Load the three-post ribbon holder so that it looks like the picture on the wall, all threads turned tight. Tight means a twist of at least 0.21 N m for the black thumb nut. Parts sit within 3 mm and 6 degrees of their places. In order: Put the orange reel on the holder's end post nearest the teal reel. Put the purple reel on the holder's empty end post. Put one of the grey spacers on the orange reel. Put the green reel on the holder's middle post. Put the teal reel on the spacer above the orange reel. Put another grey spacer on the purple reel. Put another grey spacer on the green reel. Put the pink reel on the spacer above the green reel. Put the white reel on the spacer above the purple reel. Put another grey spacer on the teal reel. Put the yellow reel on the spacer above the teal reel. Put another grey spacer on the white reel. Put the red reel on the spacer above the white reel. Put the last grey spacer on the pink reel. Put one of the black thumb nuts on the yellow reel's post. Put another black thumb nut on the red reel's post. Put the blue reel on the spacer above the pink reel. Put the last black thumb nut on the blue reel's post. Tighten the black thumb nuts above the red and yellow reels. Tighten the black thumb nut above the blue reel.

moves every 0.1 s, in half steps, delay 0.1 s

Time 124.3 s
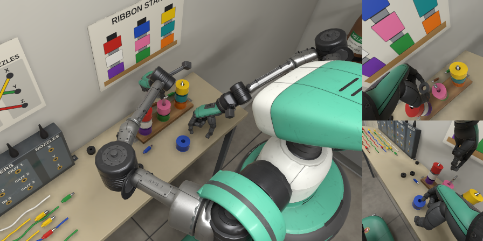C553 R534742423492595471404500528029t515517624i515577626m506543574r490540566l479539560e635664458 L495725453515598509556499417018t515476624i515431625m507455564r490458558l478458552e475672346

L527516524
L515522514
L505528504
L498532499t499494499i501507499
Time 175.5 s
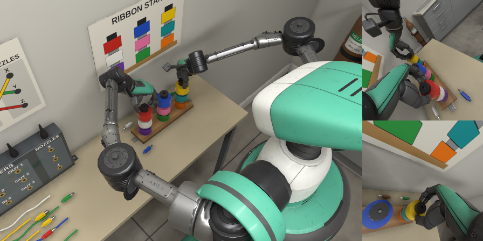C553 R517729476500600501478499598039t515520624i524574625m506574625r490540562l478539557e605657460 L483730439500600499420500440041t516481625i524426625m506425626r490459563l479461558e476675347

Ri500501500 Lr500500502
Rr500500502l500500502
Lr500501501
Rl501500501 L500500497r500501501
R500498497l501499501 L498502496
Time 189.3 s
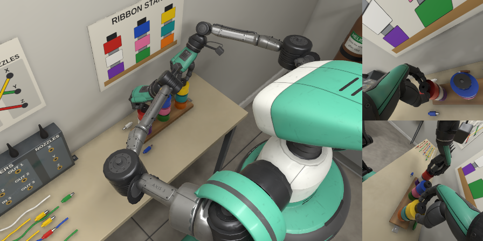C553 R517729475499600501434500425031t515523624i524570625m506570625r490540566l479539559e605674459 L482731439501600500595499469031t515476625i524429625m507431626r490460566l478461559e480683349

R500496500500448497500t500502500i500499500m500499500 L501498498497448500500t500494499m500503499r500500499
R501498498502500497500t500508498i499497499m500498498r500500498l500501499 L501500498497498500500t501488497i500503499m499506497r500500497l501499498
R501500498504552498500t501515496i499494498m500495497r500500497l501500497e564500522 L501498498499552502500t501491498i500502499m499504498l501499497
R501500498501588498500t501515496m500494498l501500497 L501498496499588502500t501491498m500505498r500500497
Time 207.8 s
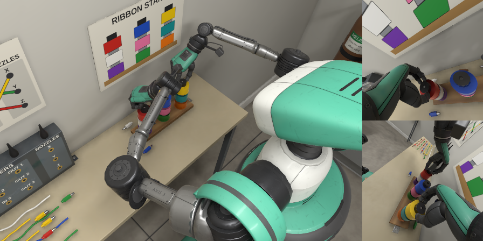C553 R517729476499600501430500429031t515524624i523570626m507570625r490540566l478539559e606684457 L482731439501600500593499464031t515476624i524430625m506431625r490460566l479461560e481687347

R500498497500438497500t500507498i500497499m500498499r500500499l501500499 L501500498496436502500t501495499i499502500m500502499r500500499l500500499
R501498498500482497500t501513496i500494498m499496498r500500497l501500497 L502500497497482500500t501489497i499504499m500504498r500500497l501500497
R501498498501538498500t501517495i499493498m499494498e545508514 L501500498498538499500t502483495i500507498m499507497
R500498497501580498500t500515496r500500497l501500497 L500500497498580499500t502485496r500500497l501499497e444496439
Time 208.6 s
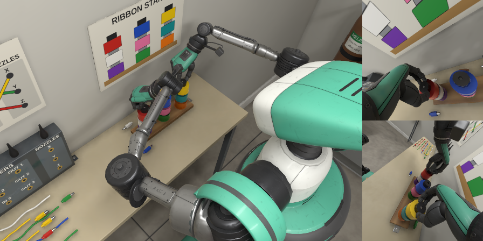C553 R517729476500600501418501443025t514527624i524566625m506567624r490540561l479540555e610685457 L482731439500600498586499448025t516473624i524433625m506433624r490460561l479460555e479687344

R500498497500604503500 L501498498500604497500r500499497l500500498
R500498497500602503500t505515496r500501498l500501498e539504495 L501498498501602498500
R498498499500600503500 L501498498501602498500t499486496m500507498r500499498l500499498
R498498499502600501500t508514497i498494499m500494499r500501498 L501496498502602497500
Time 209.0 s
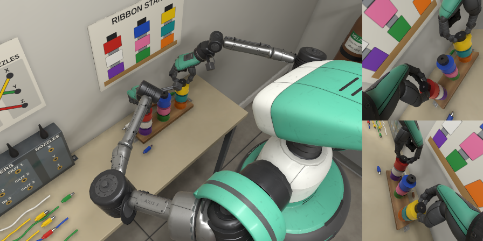C553 R517729475500600500401500512025t511527624i524566625m506567624r490540558l479540552e624683457 L482731439499600497530498405025t517473624i524433625m506433624r490459558l479460553e472685333

R498498499500602500500r499501499l500501499 L500496500502602497500
R500498500501602498500t510513497r499501499 L500496500501602498500t496487497r500499499l500499499
R502498504501604498500t506511498i499496499m500494498 L500496500500602497500
R504500505503604500500t502507498i499498499m500494498r500501499 L502498501500602497500t494490497
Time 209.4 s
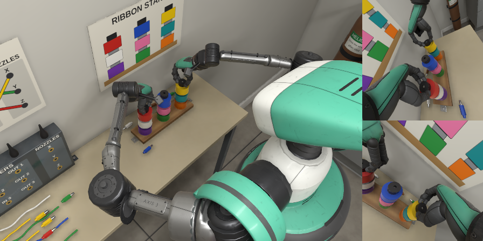C553 R516729474499600499431500573024t516528624i524564625m507570626r490542557l478541551e620687457 L482731439499600498461498408024t520471624i524432625m506433625r490459557l478459551e473684335

R506500505503574500500t499502500i500499500m500497499 L506498499500574497500t498496499i499504499m500503499
R506498502501534498500t497499500i500501500m499500500r500499500 L510498497501536498500t502501500i500502500m500499500r500501501l500501501
Rt498499500i500501500m500501500r500499501 Lt501501500i500499500m500498500
Rt498499500i500501500m500502500 Lt501501500m500497500
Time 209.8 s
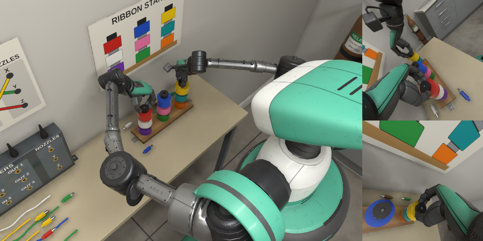C553 R516729475498600500476499597026t518527624i524566625m507569625r490542556l478542551e609691455 L482731439500600499422499438026t519473624i524431625m505433625r490458556l478459551e478683346

Rt499498500i500501500m500503500 L501498498t501501500i500497500m500497500
Rt500496500i499504500m500505500l500500501 Lt501503500i500496500m500496500
Rt499494500i499507500r500500503l500499501 Li500498500
Rm500501500r500499504l500498505 Lt499503500i500498500m500497500r500500502l501500502
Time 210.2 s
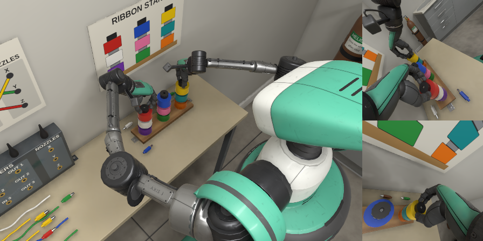C553 R517729475499600500476500597032t516524624i524569625m507573626r490541557l478541551e609691455 L482731439500600499421499439032t520475624i524428625m505429625r490459557l478459552e478683346

Ri500503500l500499503 Lt497503500m501498500r500502503l501501504
Rr500499505l501499505 Lt496503500r500501505l500501503
Rr500500504l501499504 Li500499500l500501505
Rr500500504l501499504 Lt498502500
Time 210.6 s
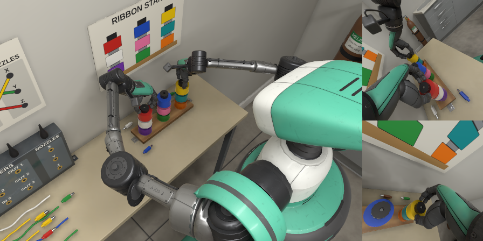C553 R517729475499600500476500597040t515520624i523575625m507574626r490540562l478540555e609691455 L482731439500600499421499439038t518479624i524427625m506426625r490461560l478460555e478683346

Lr500500502l501500503
Lt499501500r500500502
R500500500500498500500r500500501 L500500500500498500500r500500502l501500501
R500500500500468500500 L500500500500470500500r500500502l500500501
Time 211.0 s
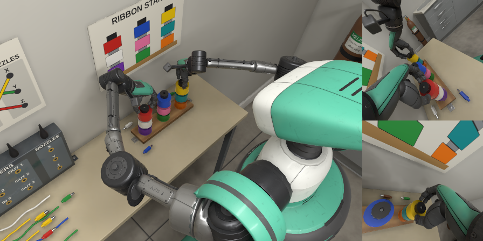C553 R517729475499600500476500597040t515520624i523575625m507574626r490540566l479539559e609691455 L482731439500600499421499438040t516481624i524426625m506426625r490460564l479461559e478683346

R500500500501430498500 L500500500500430500500e468506440
R503500500500406500500 L501498498500406500500
R504498498500400500500 L502498497500402500500
R503498500499398502500e551472506 L504498498502400501500
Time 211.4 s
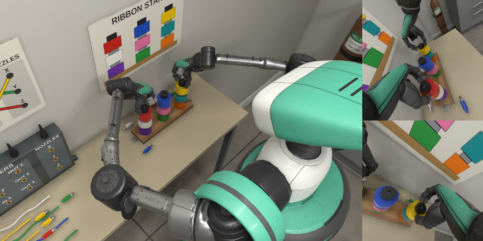C553 R517729475501600500427500568040t515520624i524575625m507574626r490540566l479539559e620687456 L482731438500600498467498406040t515481624i524426625m506426625r490460566l479461560e472683334

R502498501499398502500 L504500501502400501500
R500500503499400502500 L503500502501400498500
R499498502499402502500 L499500502500402500500
R499498502500430503500 L499498502502430501500
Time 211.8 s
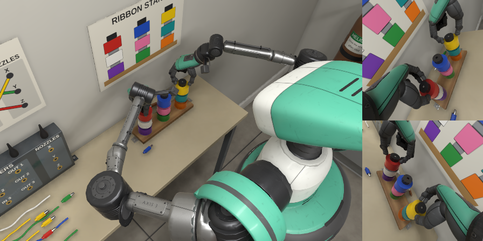C553 R517729475501600501401501513040t515520624i524575625m507574626r490540566l479539559e624684457 L482731439501600499528498404040t515481624i524426625m506426625r490460566l479461560e471683332

L502498501
L501500498499492502500
R501500498
R501500498498500499500
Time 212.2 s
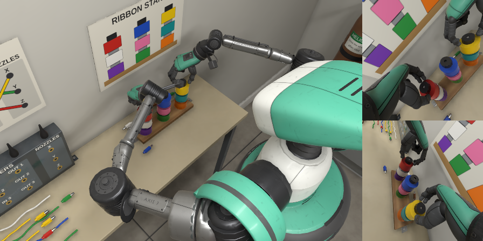C553 R517729475500600501400500491040t515520624i524575625m507574626r490540566l479539559e622684457 L482731439500600499549499413040t515481624i524426625m506426625r490460566l479461560e473684334

Rt500502500i500498500m500498500 Lt500499500i500501500
Rt500507500i500492500m500492500 Lt500493500i500506500m500506500
Rt500512500i500488500m500487500 Lt500488500i500511500m500511500
Rt500508500i500491500m500492500 Lt500489500i500511500m500511500
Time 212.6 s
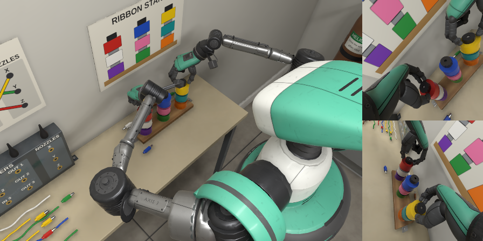C553 R517729475500600501400500491031t515524624i524570626m507569626r490540566l479539559e622684457 L482731439500600499549499413033t515477624i524429625m506429625r490460566l479461560e473684335

Rt500507498i500498499m499497498r500500499 Lt500498500i499500500m500501500
Rt502520493i499493497m499491495r500500497l500501498 Lt501485495i498505498m500505497r500499498l500500498
Rt503530488i498489495m499487493l501500497 Lt502473489i497512495m499511494r500500497
Rt502523492i498491497m500489495r500500497l501500497 Lt503468487i498516495m499515493l501500497
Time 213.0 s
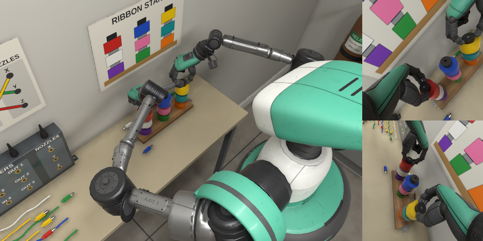C553 R517729475500600501400500491025t515527624i524566625m506567625r490540564l479539558e622684457 L482731439500600499549499413025t515473624i524433625m506432625r490460564l478461559e473684335

Rt502525492i498488497m500486495r500500497l501500497 L500498500500502500500t503470488r500500497
R498498499502512501500t503528490i498486496m499484494r500500497 L500498500500514500500t503469488i498517495m500517494r500500497l501499498
R498498499502528501500t502523492i499489497m499487495r500500497l500500498 L500498500500528500500r500500497l501500498
R500498500500538500500t503526491i499489497m499487495r500500497l500500498 L500498500500536500500m500516494r500500497l500500498
